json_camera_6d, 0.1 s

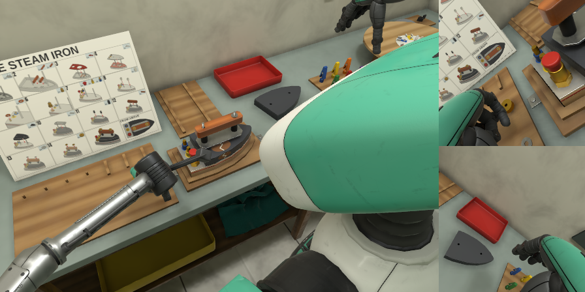R 325 -256 691, 2 66 75, -45 -66 60, 96, tips 15 -12 123, 21 106 124, 4 106 125, -13 107 122, -28 104 102. L -143 104 735, 2 66 75, 46 66 -60, 17, tips 16 -25 105, 17 -69 106, 6 -43 68, -10 -41 60, -21 -40 55. Base. Camera 655, -2 -67 -75
{"right": {"position": [0.325, -0.256, 0.691], "rotation": [-0.892, 0.350, -0.287, -0.452, -0.661, 0.599], "gripper": 0.096, "thumb": [0.015, -0.012, 0.123], "index": [0.021, 0.106, 0.124], "middle": [0.004, 0.106, 0.125], "ring": [-0.013, 0.107, 0.122], "little": [-0.028, 0.104, 0.102]}, "left": {"position": [-0.143, 0.104, 0.735], "rotation": [0.889, -0.355, 0.289, 0.457, 0.660, -0.596], "gripper": 0.017, "thumb": [0.016, -0.025, 0.105], "index": [0.017, -0.069, 0.106], "middle": [0.006, -0.043, 0.068], "ring": [-0.010, -0.041, 0.060], "little": [-0.021, -0.040, 0.055]}, "base": [0.000, 0.000, 0.000]}

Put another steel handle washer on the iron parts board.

{"right": {"position": [0.326, -0.256, 0.691], "rotation": [-0.892, 0.350, -0.287, -0.452, -0.661, 0.599], "gripper": 0.096, "thumb": [0.015, -0.012, 0.123], "index": [0.021, 0.106, 0.124], "middle": [0.004, 0.106, 0.125], "ring": [-0.013, 0.107, 0.122], "little": [-0.028, 0.104, 0.102]}, "left": {"position": [-0.128, 0.061, 0.709], "rotation": [0.933, -0.281, 0.223, 0.358, 0.695, -0.624], "gripper": 0.019, "thumb": [0.016, -0.022, 0.107], "index": [0.016, -0.071, 0.108], "middle": [0.006, -0.043, 0.074], "ring": [-0.010, -0.041, 0.066], "little": [-0.021, -0.039, 0.060]}, "base": [0.000, 0.000, 0.000]}
